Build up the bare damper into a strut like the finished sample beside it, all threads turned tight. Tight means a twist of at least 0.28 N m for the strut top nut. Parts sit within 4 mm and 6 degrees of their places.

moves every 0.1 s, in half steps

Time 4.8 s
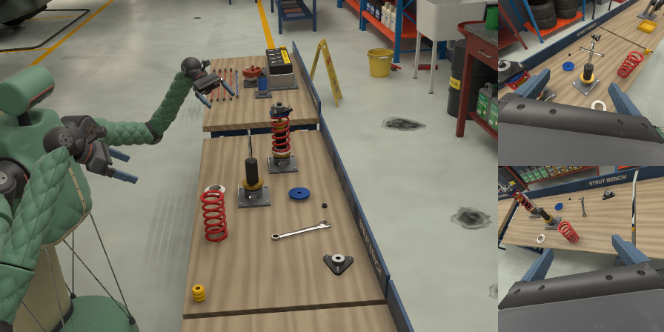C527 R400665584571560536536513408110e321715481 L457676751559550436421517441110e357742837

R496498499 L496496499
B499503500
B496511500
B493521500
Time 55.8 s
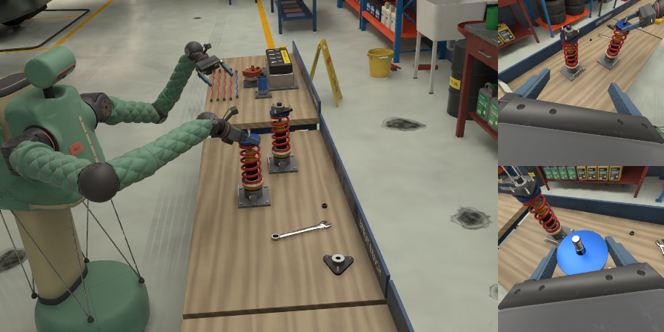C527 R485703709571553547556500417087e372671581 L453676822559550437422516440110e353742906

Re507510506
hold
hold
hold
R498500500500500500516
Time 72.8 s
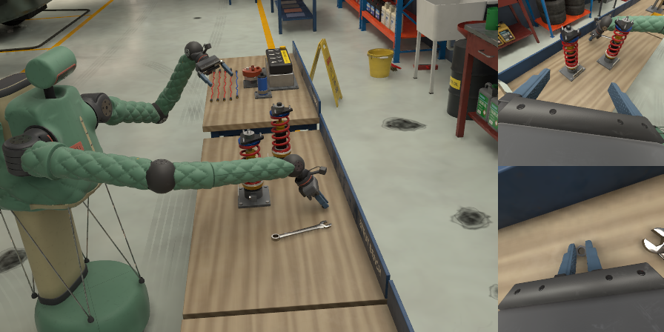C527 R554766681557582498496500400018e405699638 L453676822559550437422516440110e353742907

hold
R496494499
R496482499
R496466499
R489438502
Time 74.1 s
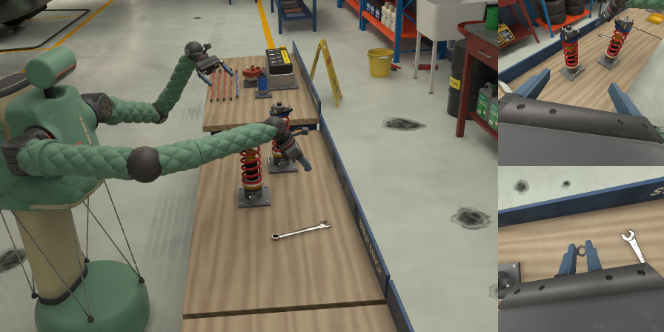C527 R537724688557582507512500401018e397676617 L453676822559550437422516440110e353742907

R442404520500486500500
R443402518500486502500
R441404520500484502500
R438406522502484500500
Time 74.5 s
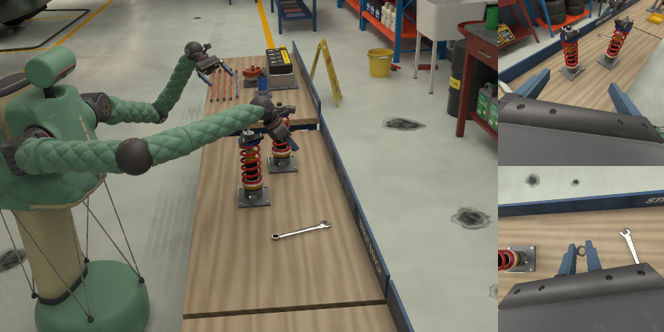C527 R525705693556582512523499403018e392665610 L453676822559550437422516440110e353742906

R433410525502484500500
R425422525500484500500
R414436531500482500500
R403456532500482500500e479482473
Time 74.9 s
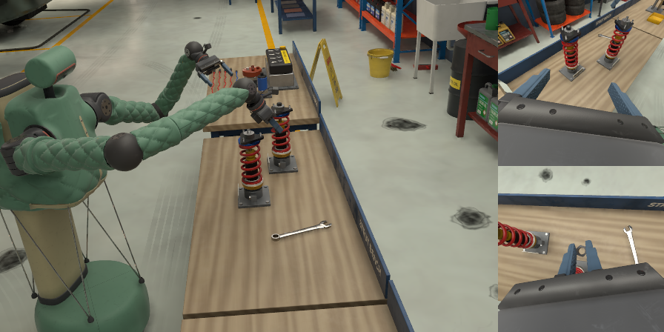C527 R510689699555582519534499406018e386658603 L453676822559550437422516440110e353742906

R398476536502484502500e479488473
R400492536502486502500e481496473
R409502532500486502500
R432506522500490500500
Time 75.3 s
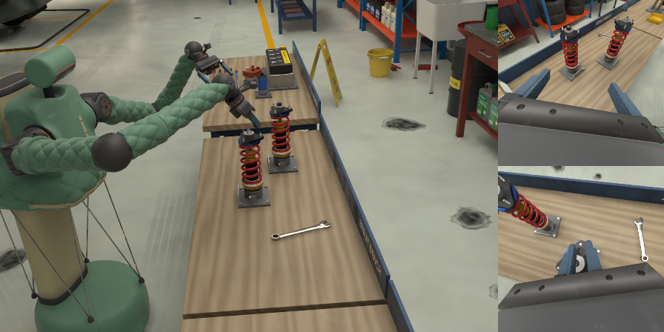C527 R490686706552582525544500410018e381655596 L453676822559550437422516440110e353742906

R456504513500494500500
R480502506
hold
R496498499
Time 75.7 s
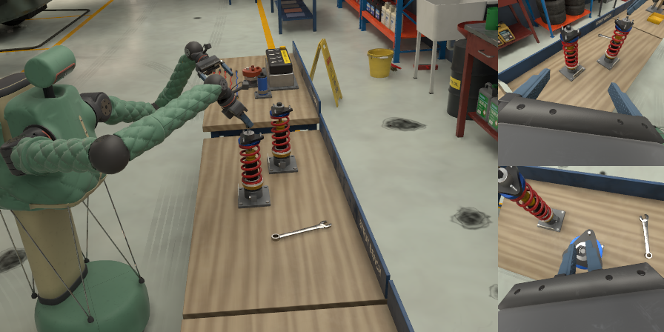C527 R485687708551582526546500411018e379655594 L453676822559550437422516440110e353742906

hold
hold
hold
R498500500
R498504500
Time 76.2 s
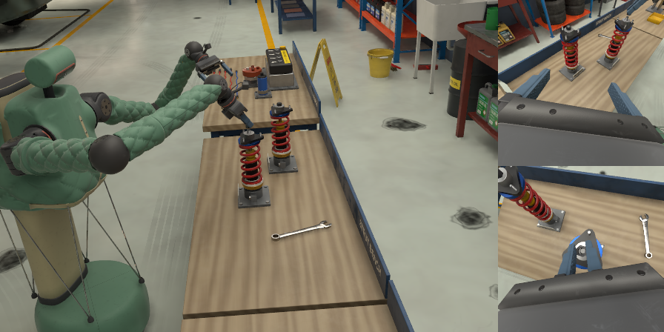C527 R485687708551582526546500411018e379655594 L453676822559550437422516440110e353742906

R498508498
R498508498
R497508497
R496508499
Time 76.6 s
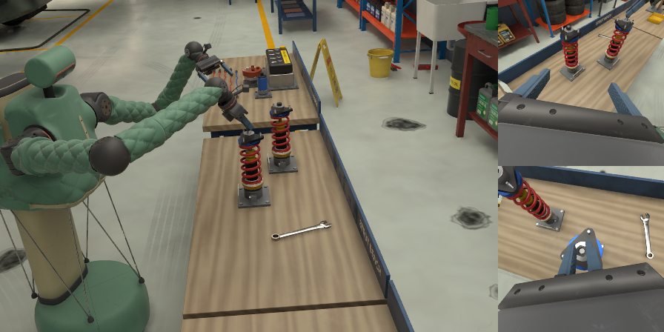C527 R485690708551582526546500411018e380657594 L453676822559550437422516440110e353742906

R496508499
R498506500
R498502500
hold
hold
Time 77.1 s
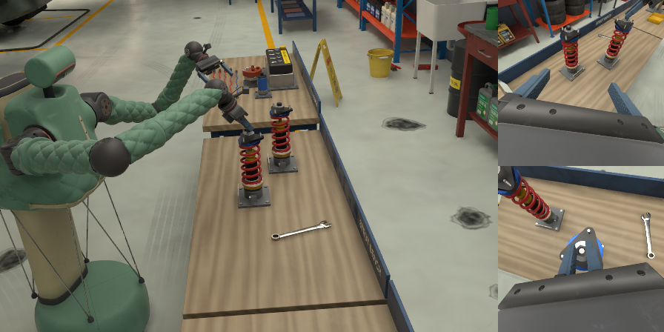C527 R485691708551582526546500411018e380657594 L453676822559550437422516440110e353742906

R496500499500500500513
hold
hold
R498496498
hold
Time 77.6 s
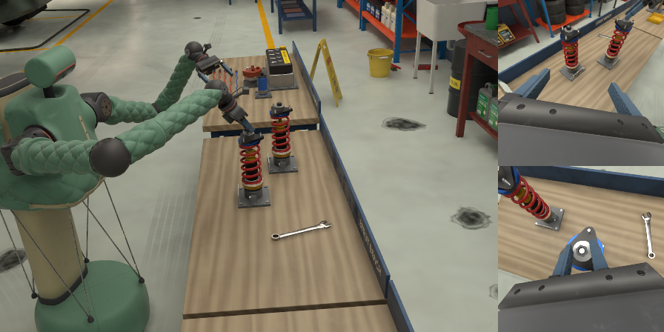C527 R485692708551582526546500411031e380658594 L453676822559550437422516440110e353742906

R497496497499500506500
R496498499496500511500
R496500499490500518500
R495500497486500526500
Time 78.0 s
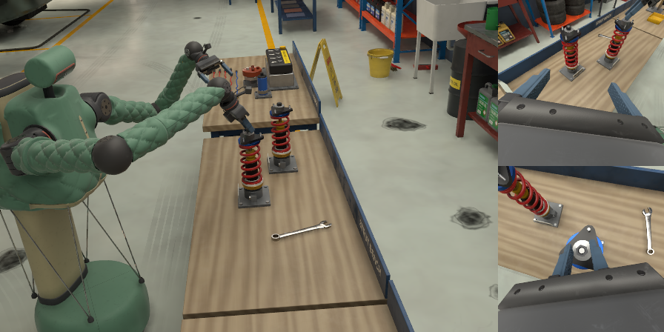C527 R485692708544587523546500411031e382656597 L453676822559550437422516440110e353742906

R493500496483500531500
R493500496482500535500
R493500496482500535500
R493498496483500533500
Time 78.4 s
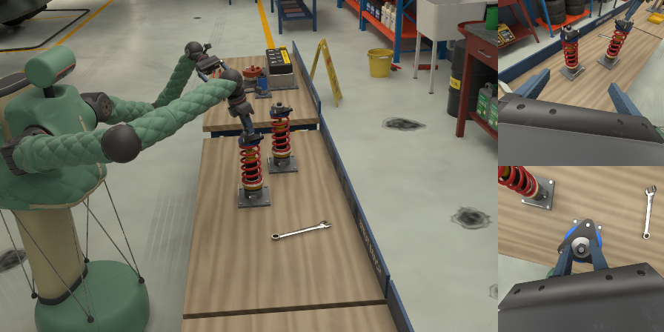C527 R484693708522597512546501411031e387652607 L453676822559550437422516440110e353742906

R493498496483500531500
R495498497486500528500
R495496497490500520500
R495496497494488511500
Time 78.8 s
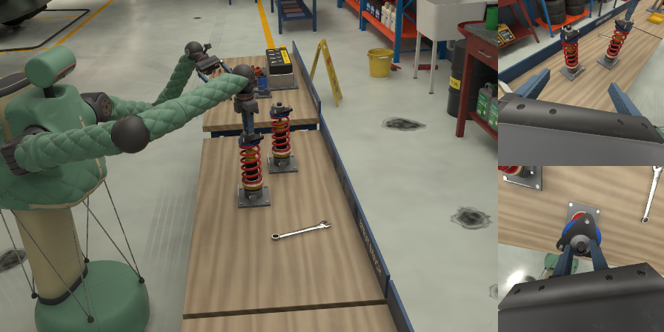C527 R483693707502600502546501411031e392650617 L453676822559550437422516440110e353742906

R497496497495448503500
R497498497498412502500e513520517
R497498497500396500500
R498498500500392500500
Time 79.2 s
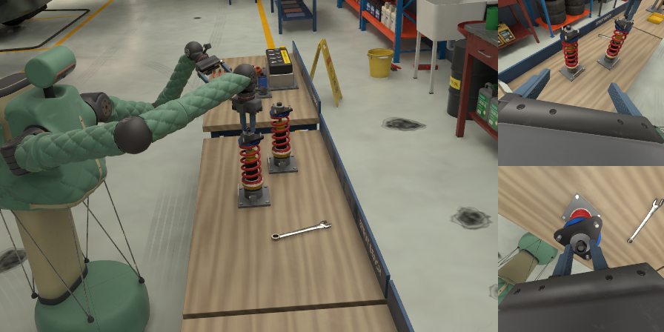C527 R483693707499600500585501448031e393652618 L453676822559550437422516440110e353742906

R498498500500392500500
R496496499500394500500
R497496497500392500500e512520513
R498496498500394500500
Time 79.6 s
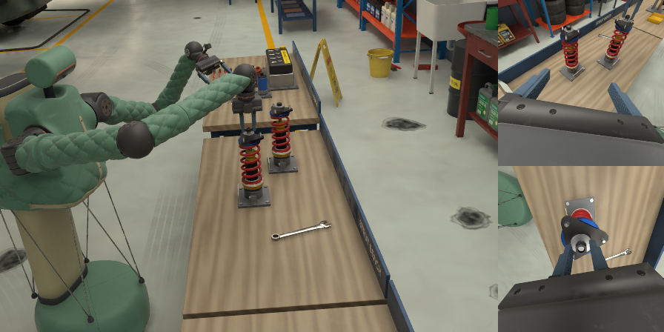C527 R483693707499600500597501523031e394656618 L453676822559550437422516440110e353742906

R498496500500392500500
R496498499500394502500
R496498499500392502500
R498498500500392500500e508514512
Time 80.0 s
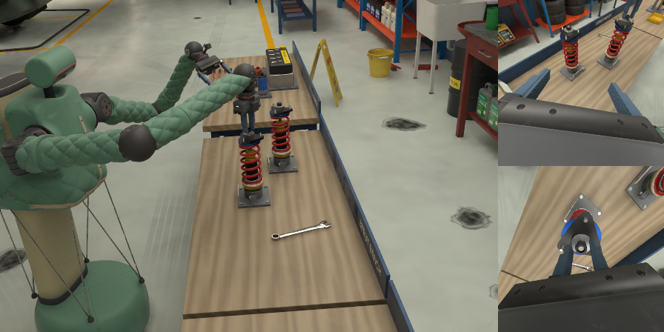C527 R483693707499600499552501585031e395659619 L453676822559550437422516440110e353742906

R498498500500392500500
R497496497500394500500
R497496497500394500500
R497496497500404500500
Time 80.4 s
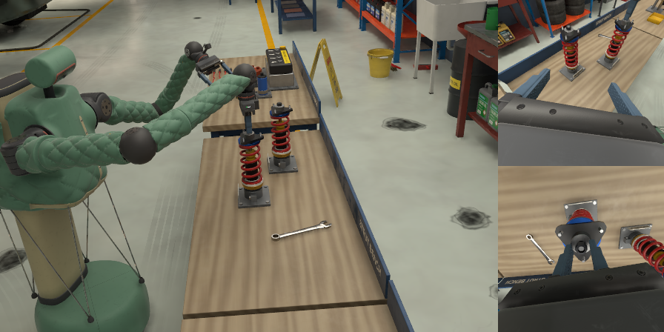C527 R483693707500600499477501597031e395661618 L453676822559550437422516440110e353742906

R498498500500444500500
R498498500
R496496499500498500500
R496496499
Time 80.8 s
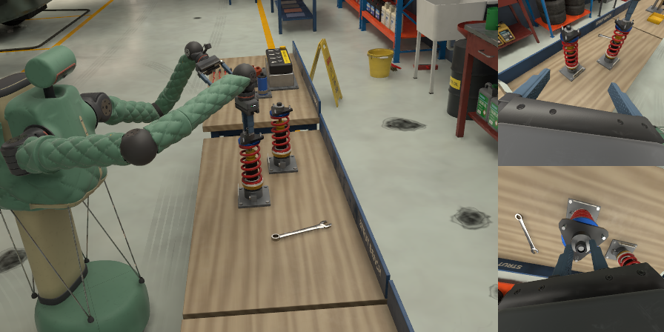C527 R483693707500600499454501589031e395662618 L453676822559550437422516440110e353742906

R496496499500500500495
hold
R496494499500502500481
hold
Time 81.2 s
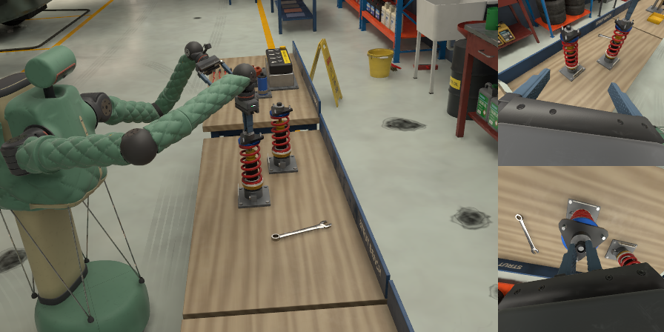C527 R483693707500600499454501589018e396661618 L453676822559550437422516440110e353742906

hold
hold
R496494499500514500494
R496494499500554500500
R496496499500590500500
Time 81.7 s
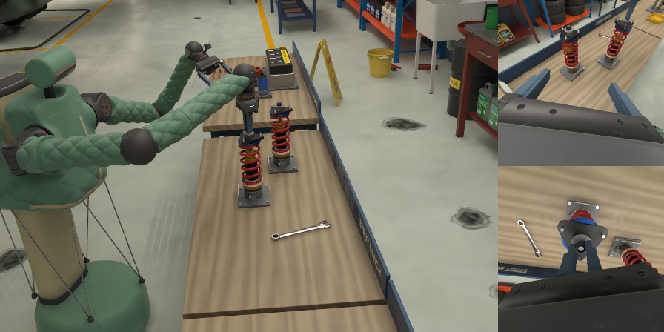C527 R483693707500600499469501595018e395661618 L453676822559550437422516440110e353742906

R496496499500606500500
R496496499500608500500e503492513
R497496497500608498500
R497496497500608498500
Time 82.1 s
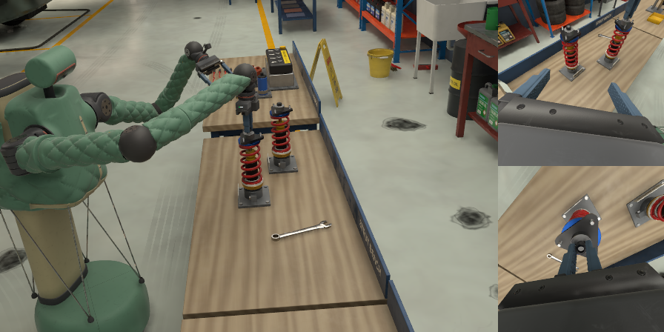C527 R483693707500600499545501589018e395658618 L453676822559550437422516440110e353742906

R497496497500610500500
R496496499500612500500
R496496499500612500500e503486515
R496496499500610500500
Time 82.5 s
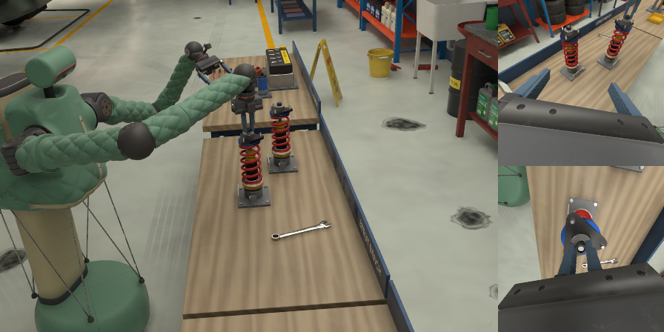C527 R483693707499600500595501530018e394656618 L453676822559550437422516440110e353742906

R497496497500610500500
R497496497500610500500
R497496497498610500500
R496496499498610500500
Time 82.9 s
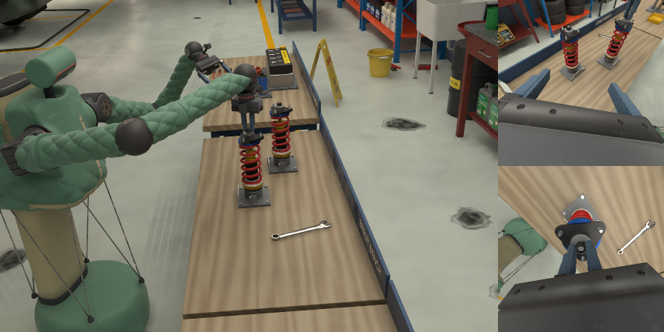C527 R483693707499600501588501453018e393652618 L453676822559550437422516440110e353742906

R496496499500610500500
R496496499500610500500e501482515
R497496497500612500500
R496496499498610500500
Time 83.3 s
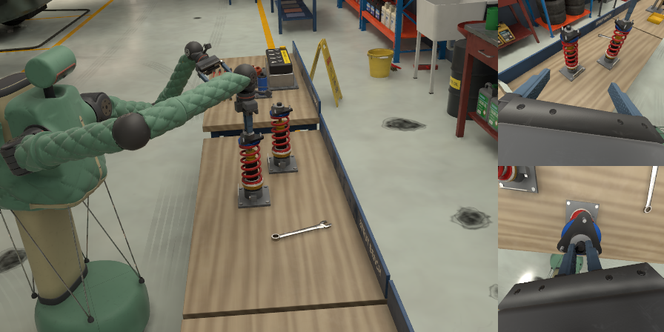C527 R483693707500600501526501404018e392647618 L453676822559550437422516440110e353742906

R496496499498608500500
R496496499500608500500
R496496499500610500500
R496496499500610500500
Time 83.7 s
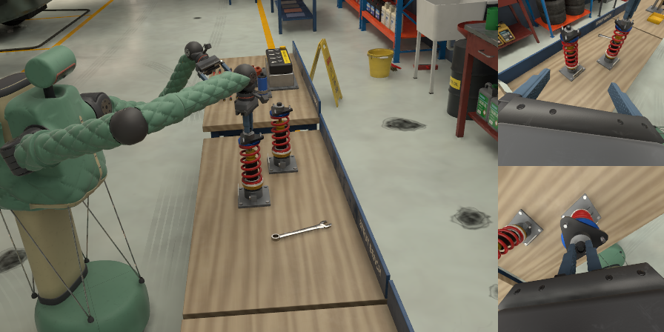C527 R483693707500600501450501413018e390643619 L453676822559550437422516440110e353742906

R496496499500610500500e500478520
R496496499498610500500
R496496499498610500500
R496496499500608500500
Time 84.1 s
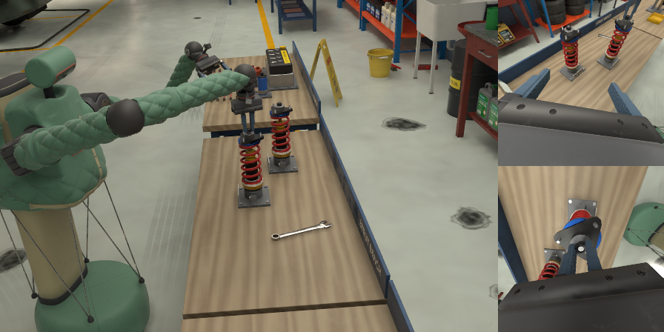C527 R483693707500600500403500475018e389637621 L453676822559550437422516440110e353742906

R496496499500610498500
R497496497498596500511
R497496497500556500500
R496496499500520500500
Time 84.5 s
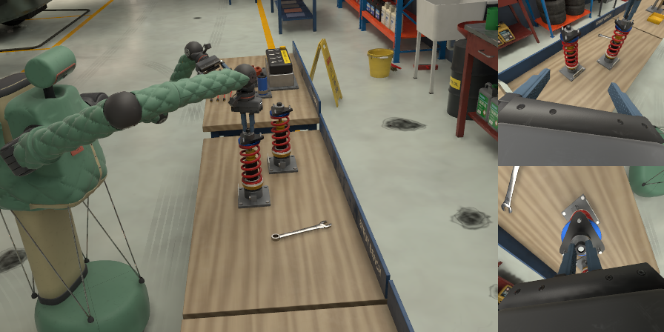C527 R483693707500600500407500538019e387632623 L453676822559550437422516440110e353742906

hold
hold
hold
hold
R498498498500456500500
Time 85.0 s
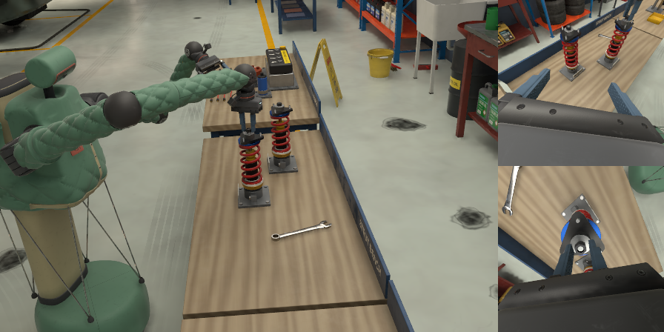C527 R483693707500600500408500539029e387632623 L453676822559550437422516440110e353742906

R498498498500410500500
R497498497500388500500
R496496499502388500500e516534501
R496496499502388500500
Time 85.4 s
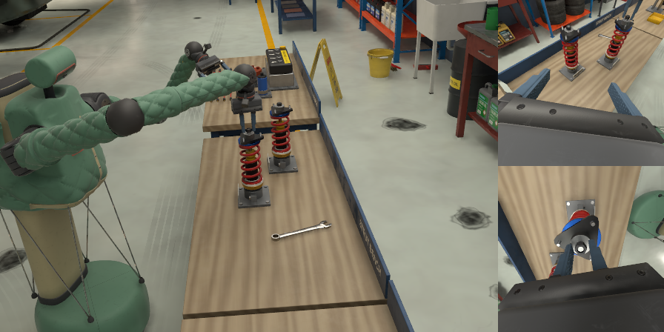C527 R483693707500600500405500469029e389637621 L453676822559550437422516440110e353742906

R498496500500390500500
R496498499500388500500
R496498499500388500500
R498496500500388500500
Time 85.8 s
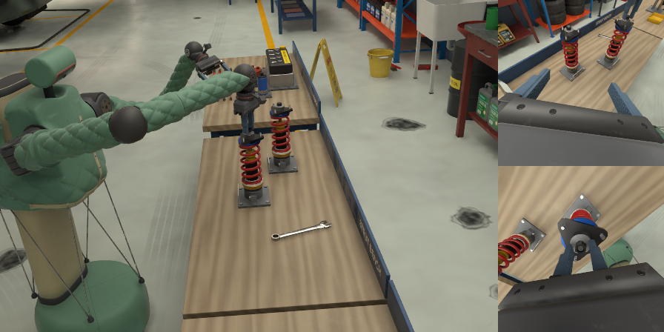C527 R483693707500600500455500410029e390643619 L453676822559550437422516440110e353742906

R498498500500388500500
R496498499502390500500
R497498497502390500500e512526509
R497498497500390500500
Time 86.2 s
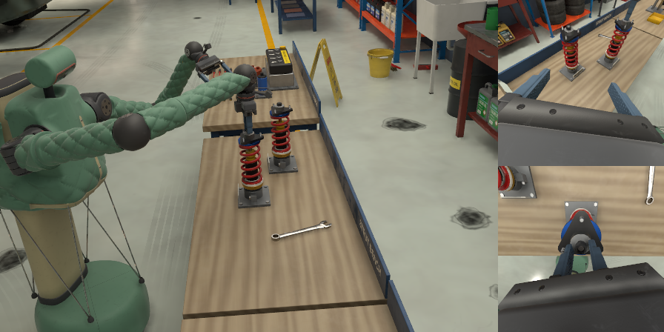C527 R483693707499600501535501407029e392649618 L453676822559550437422516440110e353742906

R496494499500392500500
R496496499500390500500
R498498498500386500500
R498498498500388500500
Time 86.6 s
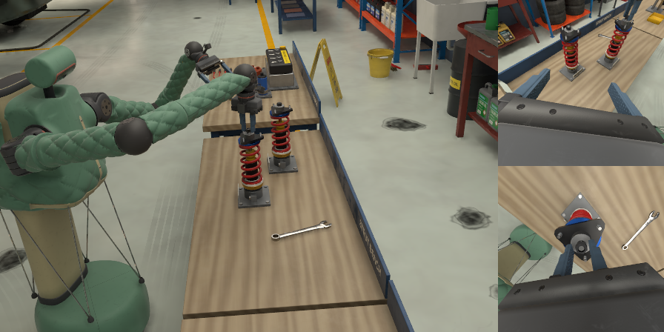C527 R483693707499600500592501461029e393653618 L453676822559550437422516440110e353742906

R496496499500390500500
R496498499502390500500
R496498499502388500500e512518513
R498496498500390500500
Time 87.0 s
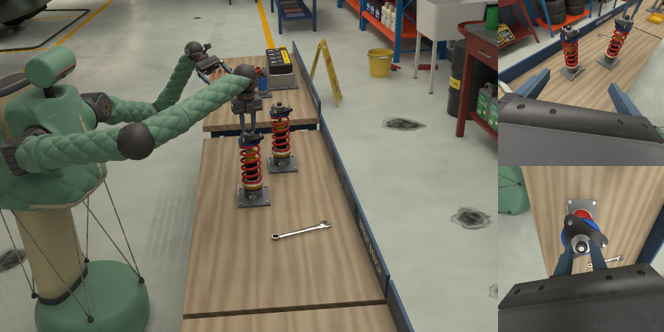C527 R483693707499600500592501539029e394656618 L453676822559550437422516440110e353742906

R496496499500388500500
R496498499500386500500
R498498498500390500500
R498496498500390500500
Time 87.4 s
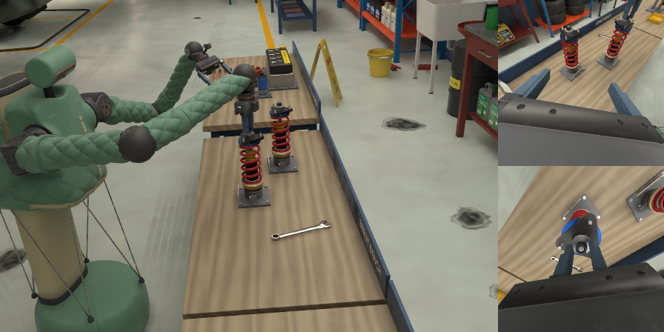C527 R483693707500600500536500593029e395659618 L453676822559550437422516440110e353742906

R496496499500394500483
R496496499500434500500
hold
hold
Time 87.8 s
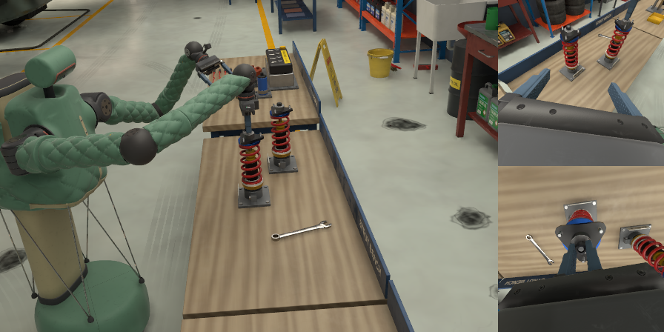C527 R483693707500600500487500599018e395661618 L453676822559550437422516440110e353742906

R498498498500508500500
R498498498500546500500
R498498498500584500494
R498498498498606500500e503488515
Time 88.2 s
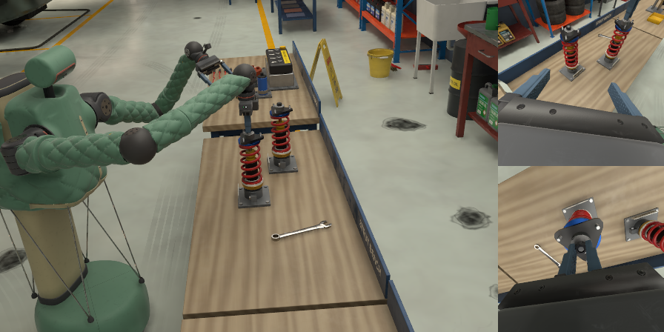C527 R483693707500600500517500598018e395660618 L453676822559550437422516440110e353742906

R498498498498610500500
R498498498500614500500
R497498497500614500500
R497498497498614500500
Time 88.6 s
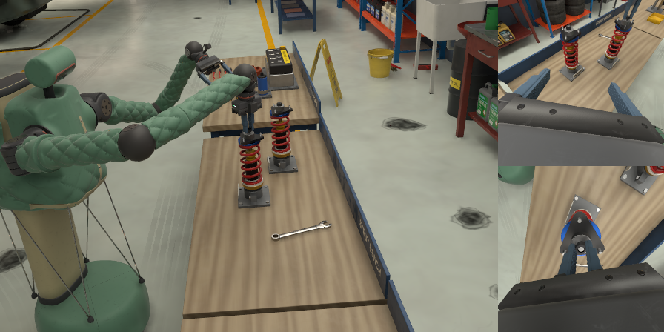C527 R483693707499600500583500556018e394657618 L453676822559550437422516440110e353742906

R497498497498612500500
R497498497500612500500e501486513
R497498497500612500500
R497498497498610500500
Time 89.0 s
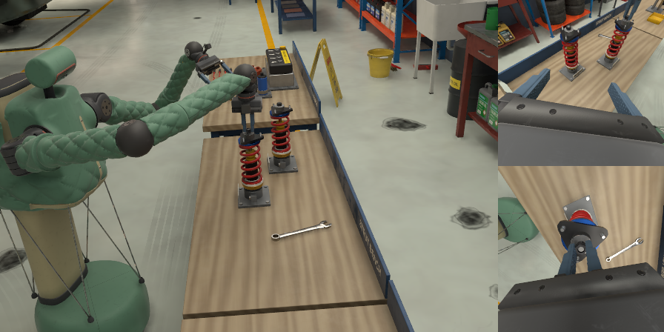C527 R483693707499600501598501478018e393654618 L453676822559550437422516440110e353742906

R495498497498610500500
R495498497500612500500
R495498497500610500500
R495498497500612500500
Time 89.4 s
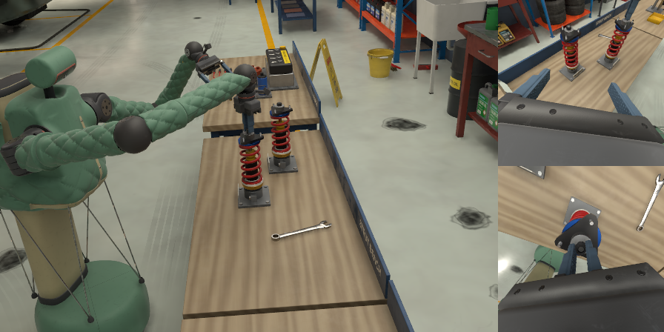C527 R483693707500600501552501415018e392650618 L453676822559550437422516440110e353742906

R495498497500612500500e503480517
R494498499500610500500
R494498499500610500500
R494498499500612500500
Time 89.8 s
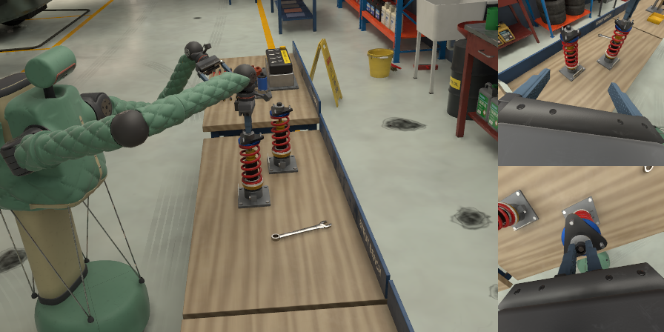C527 R483693707500600501476501403018e391645619 L453676822559550437422516440110e353742906

R494498499500614500500
R494498499500610500500
R494498499500610500500
R496498499500612500500e501474525
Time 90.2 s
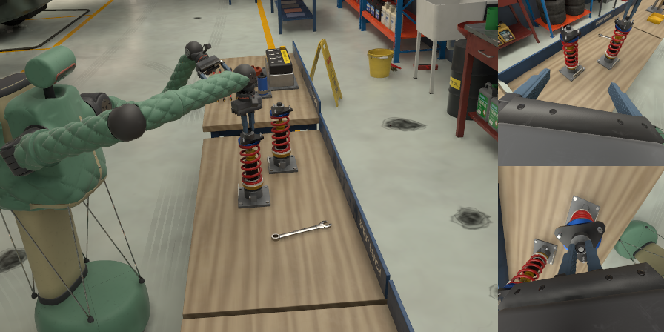C527 R483693707501600500413501451018e389640620 L453676822559550437422516440110e353742906

R496498499500612500500
R496498499500608500500
R496498499500602500511
R496498499500568500500
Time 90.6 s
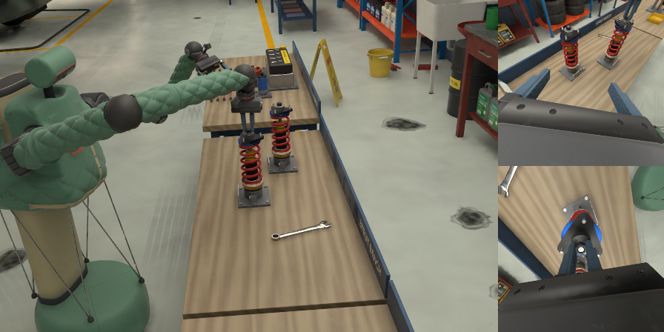C527 R483693707501600500404501527018e387633622 L453676822559550437422516440110e353742906

R496498499500528500500
hold
hold
hold
hold
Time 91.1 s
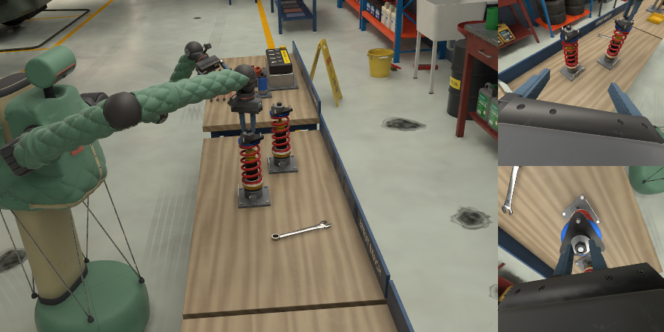C527 R483693707500600500408501539029e387632623 L453676822559550437422516440110e353742906

R498496500500454500500
R498496500500408500500
R498500498500390500500
R497498497500388500500
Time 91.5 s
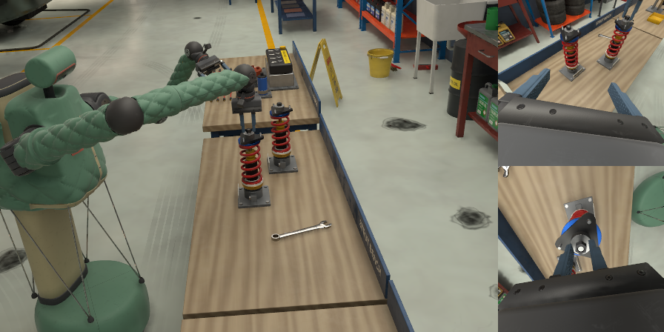C527 R483693707501600500401501487029e389637621 L453676822559550437422516440110e353742906

R496498499500388500500
R496496499500388500500
R496498499500386500500
R498496500500388500500e516530510
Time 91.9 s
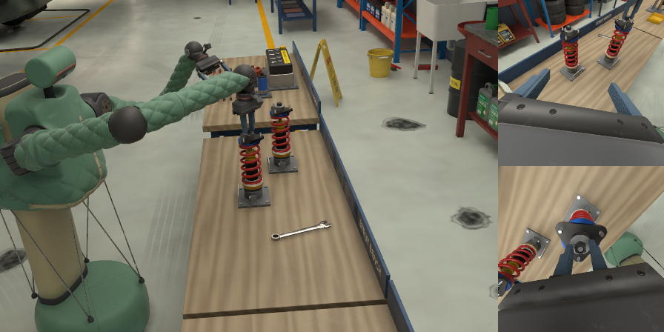C527 R483693707500600500441501419029e390643619 L453676822559550437422516440110e353742906

R498498500500388500500
R496496499500386500500
R496498499500386500500
R497496497500390500500
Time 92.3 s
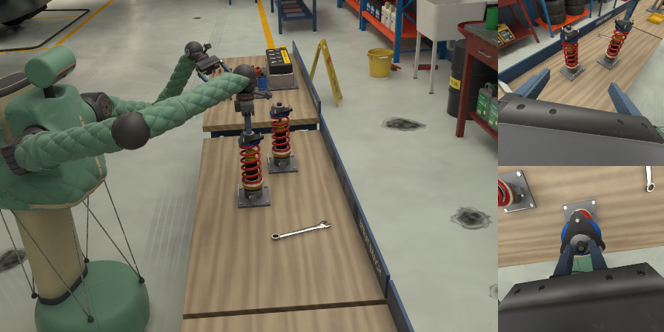C527 R483693707500600500520500402029e392648618 L453676822559550437422516440110e353742906

R497496497500390500500
R498498498500386500500
R498498500500388502500e511520515
R496496499500386502500
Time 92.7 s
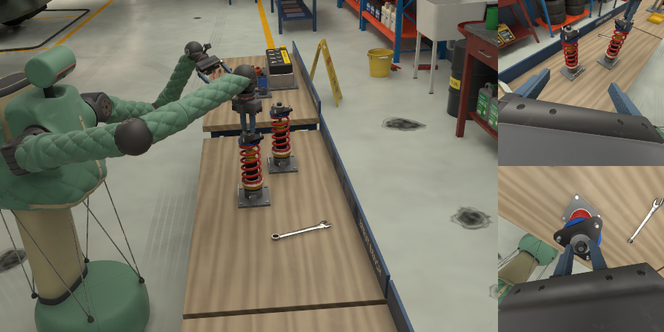C527 R483693707499600500585501447029e393652618 L453676822559550437422516440110e353742906

R496496499500390500500
R496498499502390500500
R497498497502388500500
R498498498500388500500
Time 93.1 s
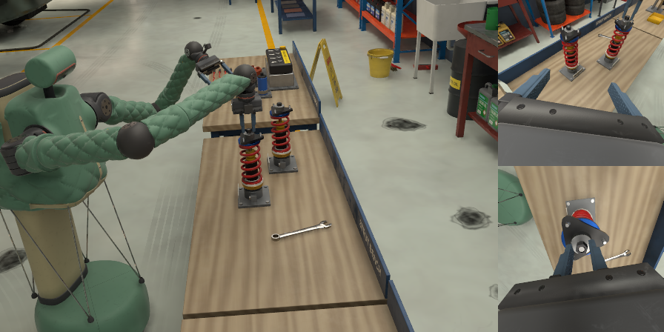C527 R483693707499600500597501525029e394656618 L453676822559550437422516440110e353742906

R498496500500388500500
R496496499500388500500
R496496499500388500500
R498498498500386500500e509512514
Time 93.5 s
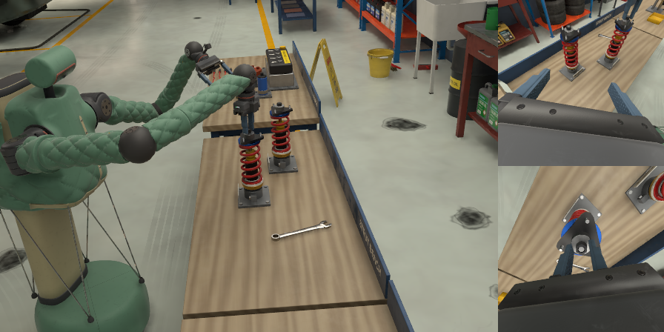C527 R483693707500600500547500588029e395660618 L453676822559550437422516440110e353742906

R498498500500388500500
R496496499500394500483
R496496499500434500500
R498496498500474500500
